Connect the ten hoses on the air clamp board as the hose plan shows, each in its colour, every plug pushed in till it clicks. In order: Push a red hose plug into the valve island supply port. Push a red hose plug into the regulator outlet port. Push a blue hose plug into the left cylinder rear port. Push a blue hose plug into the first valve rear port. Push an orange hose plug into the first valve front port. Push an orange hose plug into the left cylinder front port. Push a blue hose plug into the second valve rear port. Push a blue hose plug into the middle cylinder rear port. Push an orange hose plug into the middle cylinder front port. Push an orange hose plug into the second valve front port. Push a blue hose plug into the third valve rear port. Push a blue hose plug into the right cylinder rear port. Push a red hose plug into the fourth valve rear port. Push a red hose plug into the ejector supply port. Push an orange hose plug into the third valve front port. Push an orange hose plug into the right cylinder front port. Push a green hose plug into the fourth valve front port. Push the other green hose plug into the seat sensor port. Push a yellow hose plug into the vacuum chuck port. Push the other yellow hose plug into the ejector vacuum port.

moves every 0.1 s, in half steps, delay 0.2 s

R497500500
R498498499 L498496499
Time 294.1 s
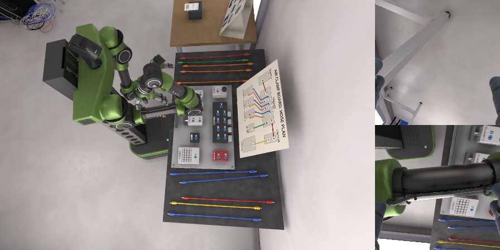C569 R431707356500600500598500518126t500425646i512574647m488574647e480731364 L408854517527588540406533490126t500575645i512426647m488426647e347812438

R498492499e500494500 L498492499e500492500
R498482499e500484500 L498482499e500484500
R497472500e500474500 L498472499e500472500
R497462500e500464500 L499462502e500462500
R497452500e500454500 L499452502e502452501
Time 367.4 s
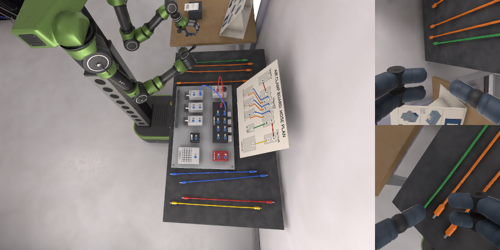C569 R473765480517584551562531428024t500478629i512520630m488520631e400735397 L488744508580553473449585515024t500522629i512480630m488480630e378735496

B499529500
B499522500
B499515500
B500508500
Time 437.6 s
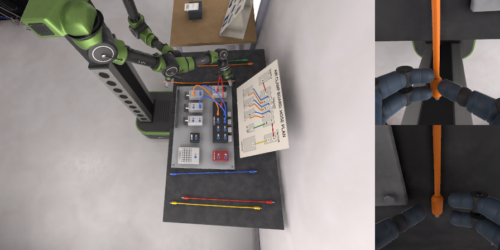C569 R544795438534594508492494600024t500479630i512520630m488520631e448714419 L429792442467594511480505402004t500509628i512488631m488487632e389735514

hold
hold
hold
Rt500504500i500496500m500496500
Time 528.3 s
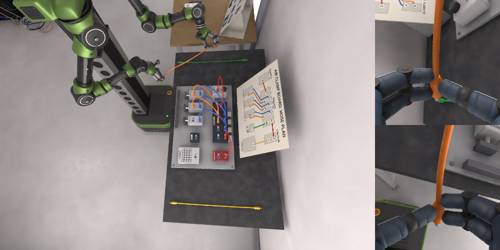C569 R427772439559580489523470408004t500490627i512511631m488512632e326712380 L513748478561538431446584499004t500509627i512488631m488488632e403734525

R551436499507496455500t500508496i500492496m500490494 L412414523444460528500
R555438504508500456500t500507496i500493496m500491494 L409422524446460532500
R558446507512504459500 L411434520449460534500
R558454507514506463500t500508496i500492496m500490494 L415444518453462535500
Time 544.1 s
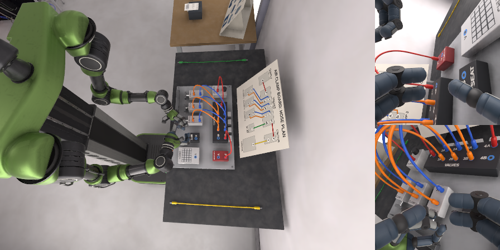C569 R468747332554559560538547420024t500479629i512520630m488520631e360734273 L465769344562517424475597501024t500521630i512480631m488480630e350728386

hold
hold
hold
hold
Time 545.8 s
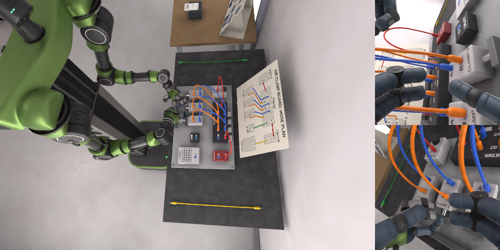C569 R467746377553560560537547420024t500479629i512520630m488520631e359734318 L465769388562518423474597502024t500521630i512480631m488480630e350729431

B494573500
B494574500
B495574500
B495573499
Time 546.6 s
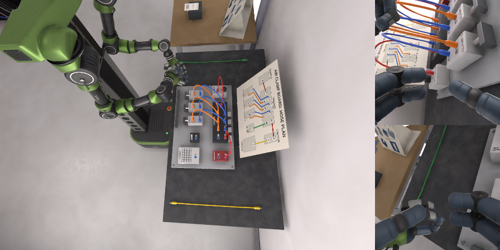C569 R466746437554560559537546419024t500479629i512520630m488520631e358734377 L464769448562518423474597502024t500521630i512480631m488480630e349729490

B496555500
B496549500
B497542500
B497536499
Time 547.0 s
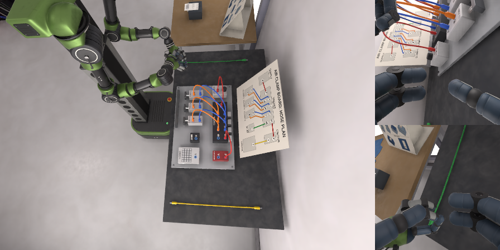C569 R466746460554560559537546419024t500479629i512520630m488520631e358734400 L463769471562517423474597502024t500521630i512480631m488480630e348729513

B498529500
R499500494 B498521500
B499513500
hold
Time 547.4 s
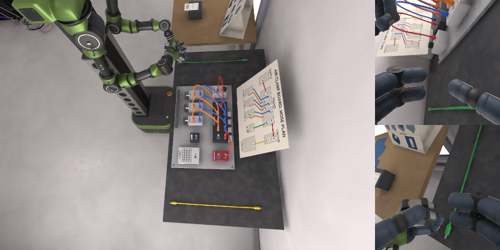C569 R465746471554560559537546419024t500479629i512520630m488520631e358734413 L463769483561517423474597502024t500521630i512480631m488480630e348729526

hold
hold
R502498497500498507500 L520504497510506497500 B500500500
R504498501501496516500 L542512502519512495500
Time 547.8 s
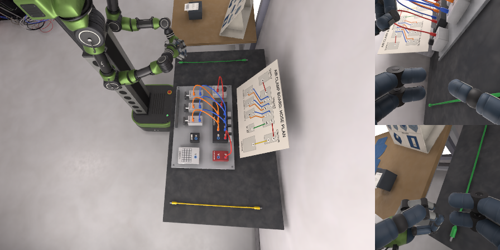C569 R465746473554560559537547419024t500479629i512520630m488520631e357734414 L463769485561518423474597502024t500521630i512480631m488480630e348729527

R507504500497492528500 L570522503532518491500
R509514502495490536500 L594534506542522492500
R506526502489490544500 L613544511552524492500
R503536502485490549500 L625548515559524492500
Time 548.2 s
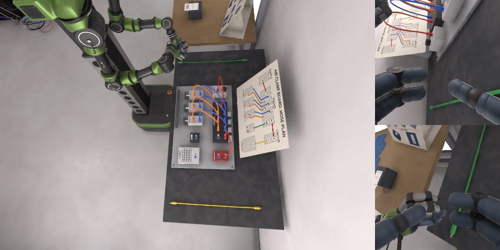C569 R466747473547565560534549420024t500479629i512520630m488520631e363735415 L470771485557524421478597514024t500521630i512480631m488480630e358732528

R498548506478490551500 L631550520563522493500
R496554509473492552500 L632548525566522493500
R492560514468494551500 L633542531568520494500
R489562517466496552500 L631536532566520495500
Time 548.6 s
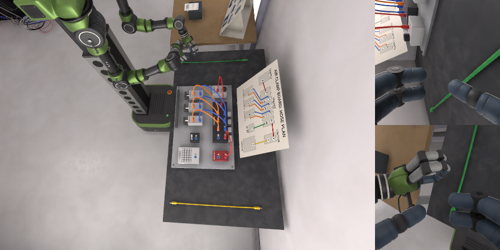C569 R466755474521581555524550417024t500479629i512520630m488520631e375736416 L492781488547549427487586549024t500521630i512480631m488480630e381736528

R484566521462498549500 L627528534568520497500
R483566522459498547500 L624520535567520498500
R477568523457500543500 L619510535568518499500
R476566525455502539500 L614502535568518499500
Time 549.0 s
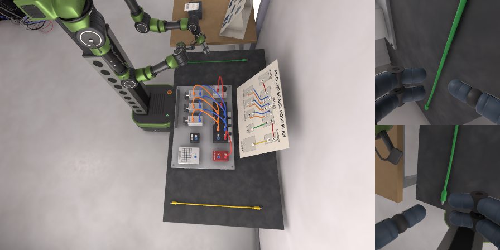C569 R464765476496593537514537408024t500479629i512520630m488520631e386736419 L512787494541572444496563578024t500521630i512480631m488480630e405734524

R471568528453502535500 L609494535568518499500
R468568529453502532500 L601488532566520500500
R468564526455502526500 L587484528560520501500
R471560521461502521500 L570486521550518500500
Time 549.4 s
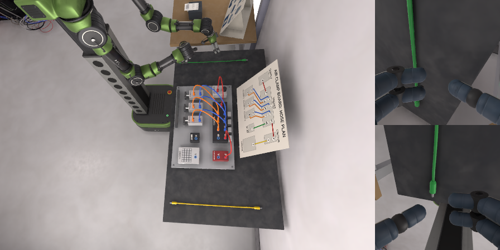C569 R459777480476596513507515401024t500479629i512520630m488520631e394735423 L530788500536588469506531595024t500521630i512480631m488480630e425727519

R476552515470502513500 L548496516537512501500
R481544508480500507500 L530504507526508502500
R486530505 L515506504514504501500
R493516502494500501500
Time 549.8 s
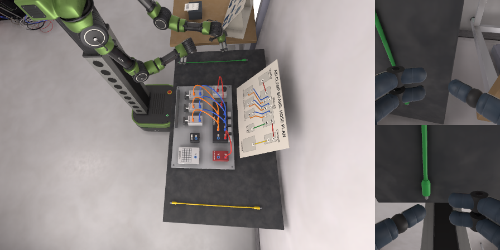C569 R455786482467594495506497400024t500479629i512520630m488520631e398733427 L540787503533593488514508599024t500521630i512480631m488480630e436720514

R497504500
hold
hold
R498504503
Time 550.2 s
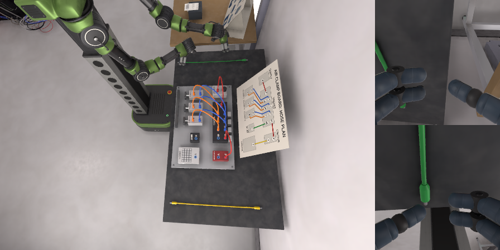C569 R455788482466594493506495400024t500479629i512520630m488520631e398733428 L541788504533594490514505599024t500521630i512480631m488480630e438719513

R497510508
R496518515500502500500
R497522518
R497528518500504500500
R496530515
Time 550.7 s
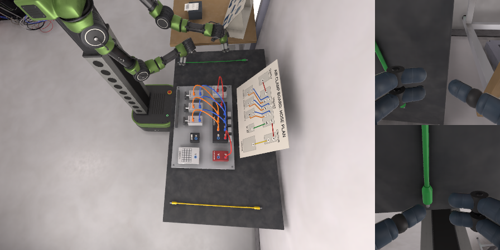C569 R454791485466594493505495400024t500479629i512520630m488520631e399733428 L541788504533594490514505599024t500521630i512480631m488480630e438719513

R497528510
R496524505
R498520503
R497514500
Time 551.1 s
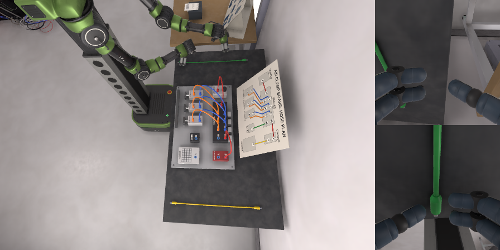C569 R454795486466594493504495400024t500479629i512520630m488520631e399733429 L541788504533594490514505599024t500521630i512480631m488480630e437719513

R497508500
hold
hold
Rt500504500i500496500m500496500
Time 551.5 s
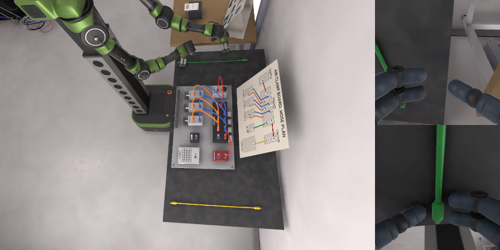C569 R454797486466594494504495400024t500479629i512520630m488520631e399733429 L541788504533594490514505599024t500521630i512480631m488480630e437719513

R498500499t500505500m500495500
Ri500496500m500495500
Rt500505500i500496501m500495500
Rt500505500i500496501m500495500
Rt500505500i500496501m500495500
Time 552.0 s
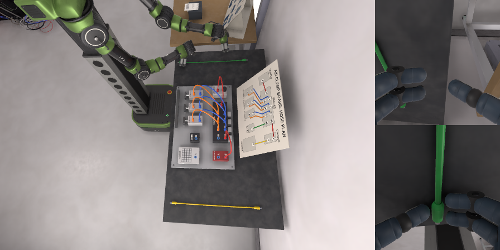C569 R454797486466594494504495400014t500484629i512516630m488515631e399733429 L541788504533594490514505599024t500521630i512480631m488480630e437719513

Rt500505500i500495500m500495500
Rt500499500i500495500m500500499
Rt500503498i500498499m500497498
Rt500508495i500495497m500493496
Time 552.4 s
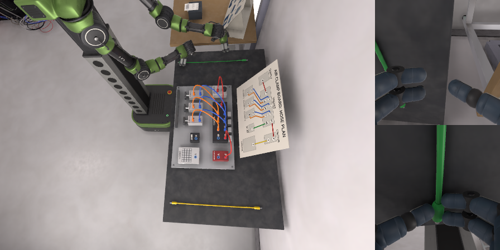C569 R454796486466594494504495400007t500487630i512511631m488512631e399733429 L541788504533594490514505599024t500521630i512480631m488480630e438719513

Rt500514492i500492496m500490495
Rt500514491i500490495m500488494
Rt500512492
hold
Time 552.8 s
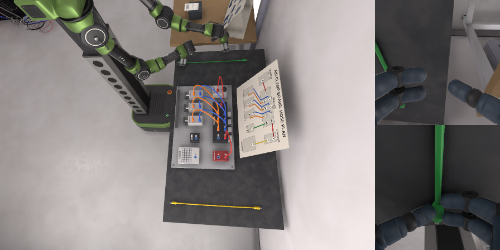C569 R454797486466594494504495400004t500490628i512512630m488512631e399733429 L541788504533594490514505599024t500521630i512480631m488480630e438719513

hold
hold
R488488499
R474476501 L497498498
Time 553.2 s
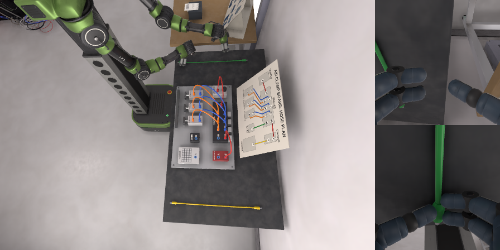C569 R454797486466594494504495400004t500491627i512512630m488512632e399733429 L541788504533594490514505599024t500521630i512480631m488480630e438719513

R445472503500496500500t500509494i500491495m500489493 L496498482
R416476504500494500500t500507496i500493496m500491495 L495498464
R394484504500492500500 L493498437
R386490504500492500500 L490496417
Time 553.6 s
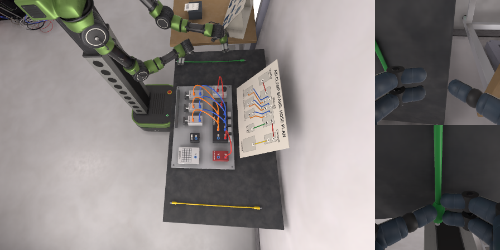C569 R446793487466594493506494400004t500491627i512512631m488512632e394734427 L541788501533594490514505599024t500521630i512480631m488480630e438719513

R395492503502492501500 L490496412
R408494502502494501500 L491498420501502498500
R428494503502494501500 L493498437
R445496503 L495498454
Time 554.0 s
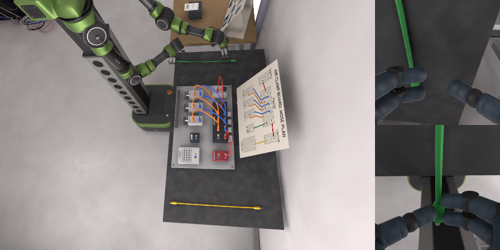C569 R431792487467594492510495401004t500491627i512512631m488512632e383736421 L540788489533594490515505599024t500521630i512480631m488480630e439716507

R468496503 L496498472
hold
L496498495
hold
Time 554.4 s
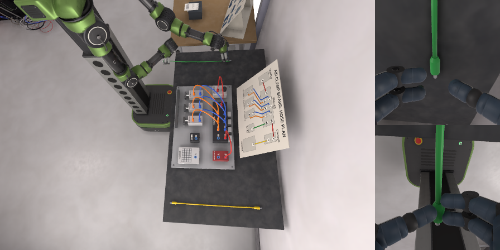C569 R424791488467594492511495401004t500491627i512512631m488512632e380736418 L539788483534594490515505599024t500521630i512480631m488480630e440714504

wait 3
R497500500
hold
R498500503
hold
R499500502
hold
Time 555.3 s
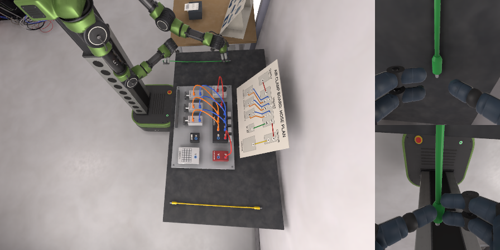C569 R424791488466594492511495401004t500491627i512512631m488512632e380736418 L539788483534594490515505599024t500521630i512480631m488480630e440714504

hold
L498504499
L497510498500502500500
L497518498499502502500
L495526496499504502500
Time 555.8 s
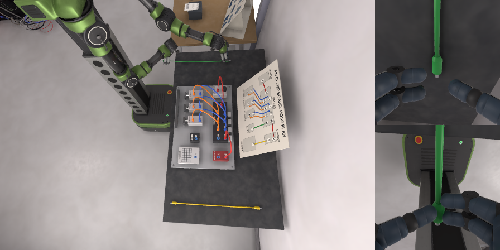C569 R424791488466594492511495401004t500491627i512512631m488512632e380736418 L539788483534594490515505599024t500521630i512480631m488480630e441714503

L495528496
L494530498
L497526498
L497522500
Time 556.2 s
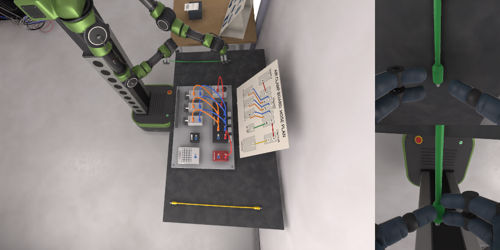C569 R424791488466594492511495401004t500491627i512512631m488512632e380736418 L539793482533594489517505598024t500521630i512480631m488480630e442713503

L498516499
L497512500
L497506500
L497502500
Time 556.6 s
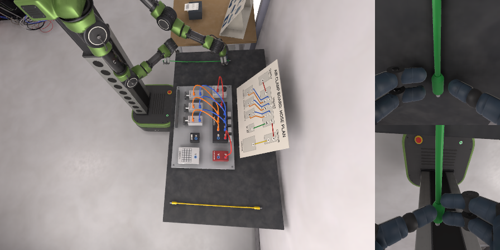C569 R424791488466594492511495401004t500491627i512512631m488512632e380736418 L539796482533594489517505598024t500521630i512480631m488480630e443711502

hold
Lt500495500i500505500m500505500
hold
Lt500495500i500505500m500505500
Lt500495500i500504500m500505500
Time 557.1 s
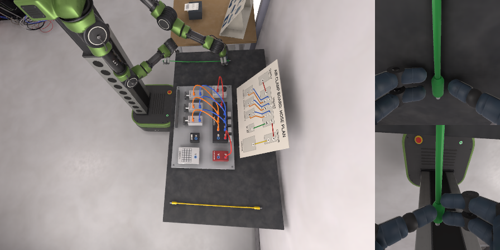C569 R424791488466594492511495401004t500491627i512512631m488512632e380736418 L539797482533594489517505598017t500517630i512483630m488483631e444711502

Lt500495500i500504501m500505500
Lt500495500i500504501m500505500
Lt500497500i500504501m500502500
Lt500497499i500501500m500502499
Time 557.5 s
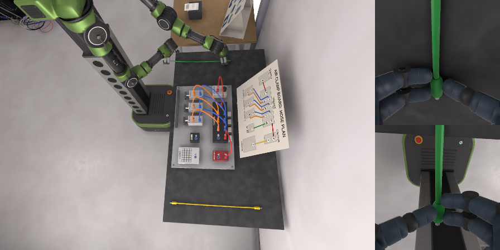C569 R424791488466594492511495401004t500491627i512512631m488512632e380736418 L539797482533594489517505598008t500512630i512487630m488487631e444711502

Lt500492494i500505497m500507496
Lt500487491i500509495m500511494
Lt500486491i500510495m500512494
Lt500488492m500512493
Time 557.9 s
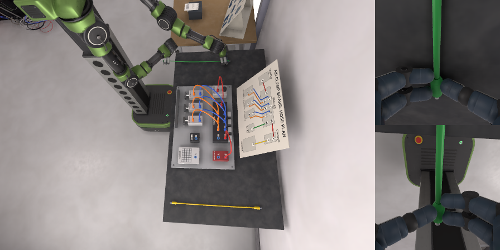C569 R424791488466594492511495401004t500491627i512512631m488512632e380736418 L539797482533594489517505598005t500510629i512488630m488488631e444711502

Lt500489493
hold
hold
R498492499501498498500 L499494502497498500500
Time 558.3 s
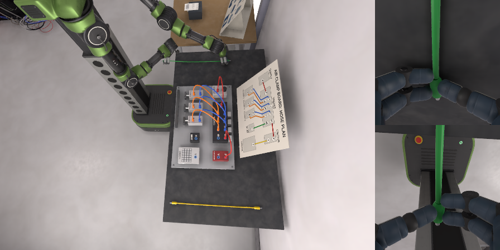C569 R424791488466594492511495401004t500491627i512512631m488512632e380736418 L539797482533594489517505598004t500509627i512488630m488488632e444711502

R500486497502498497500 L500486500492494501500
R499478494508494493500 L498480499482486501500t500490495i500509496m500511494
R499476492513492490500 L500474497473478502500t500493496i500507497m500509495
R498472489518488486500 L496472495463470502500
R501470488522486481500 L497466490453464502500
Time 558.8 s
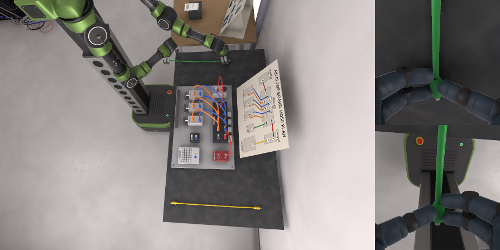C569 R424788487470595495515499401004t500491627i512512631m488512632e378736417 L539794481533593483509515598004t500509628i512488631m488488632e442713504

R504466488524484478500 L498462486445462503500
R507464490527484475500 L496460482440460502500
R509460492531482473500 L497452480438462503500t500492495i500508496
R514456495532482471500 L496448479438462503500t500491494i500509495m500511493
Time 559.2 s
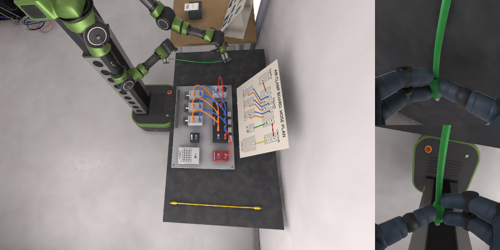C569 R425784486480598504522509403004t500491627i512512631m488512632e373736412 L539789479537587466491539592004t500509628i512488631m488488632e440716509

R514450498531482469500 L496440479438462503500t500492495i500508496m500510494
R517444501530482467500 L491436478435464503500t500491494i500509495
R520436503532482464500 L489430479435464503500t500490494i500510495m500512493
R522430504534482463500 L486424482433466502500t500489493i500510494
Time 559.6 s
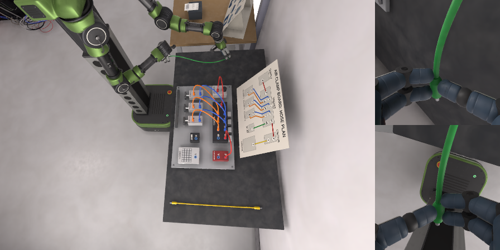C569 R428777485495598520534521408004t500491627i512512631m488512632e367735408 L539780475545572448473567569004t500509627i512488631m488487632e435721514

R524422508535484461500 L482418484433466502500
R528416509534484458500 L477414487433466502500
R531406511537484455500 L470408490435468503500
R536398512536484452500 L463404492435468503500
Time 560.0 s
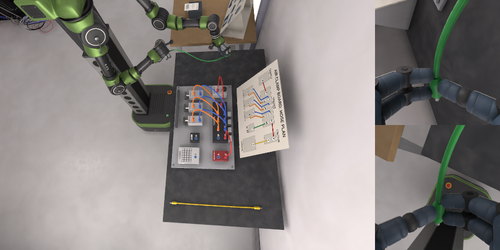C569 R433765487512592538547529417004t500491627i512512631m488512632e362734407 L537768472556551435462586535004t500509627i512488631m488487632e427726519

R537388514539484449500 L454402495434468505500
R542378514538484446500 L445402496434468505500
R543368513538486444500 L436404501432468506500
R544360511539486442500t500508496 L428404505434466507500
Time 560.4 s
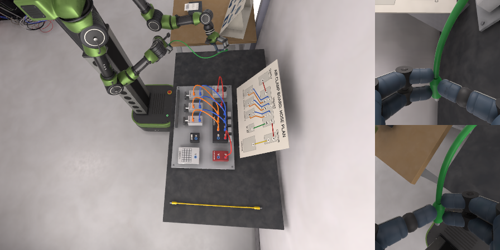C569 R439747489530576558562530428004t500491627i512512631m488512632e359733407 L531752471567529432457590496004t500509627i512488631m488487632e416731522

R546354510539486439500t500507496 L420410509437466510500
R545348507540486438500t500508495i500492495m500490494 L412414510440466509500
R543346503537486438500t500510494i500491494m500489493 L406420514443468512500
R540346500537486438500t500511493i500490494m500488492 L402426516445468513500
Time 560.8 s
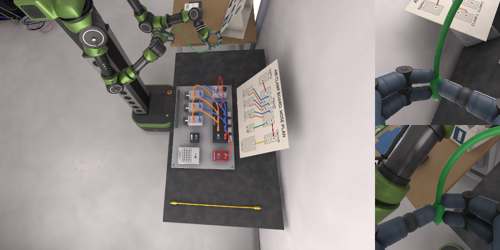C569 R448721492547545576578520440004t500491627i512512631m488512632e361734410 L518735472580509441458578454004t500509627i512488631m488487632e399735525

R536348495533486440500t500507496i500493496m500491495 L401432520449468514500
R533354493532488441500 L403440522455468513500
R526372492526488449500 L412450523462470511500
R520394493522490459500 L426460521468476509500
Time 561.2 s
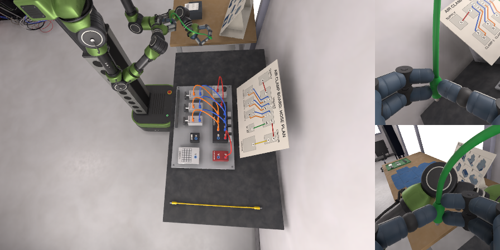C569 R454699491550518585585506448004t500491627i512512631m488512632e370736414 L504726475588502453462561430004t500509627i512488631m488487632e380736528

R512432494513494473500 L451474515479484504500t500491494i500509495m500511493
R505464496 Lt500493496i500507496m500509494
L489492502
hold
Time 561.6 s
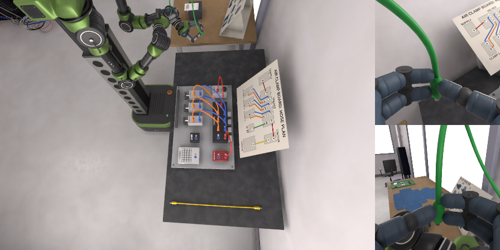C569 R457685490548500588587494452004t500491627i512512631m488512632e378736417 L495721478593499463468548419004t500509627i512488631m488487632e368734531

L497498500500500500500
hold
hold
hold
